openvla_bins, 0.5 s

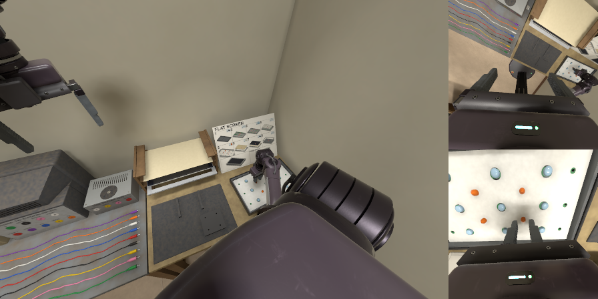R 194 173 872, 0 68 73, -88 35 -32, 24. L -330 -37 309, 0 68 73, 73 -50 46, 110. Base. Head -43 47. Camera 806, 0 -68 -73

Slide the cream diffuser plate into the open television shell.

127 128 129 128 133 133 55 128 128 128 128 128 128 255 128 128 128 128 128
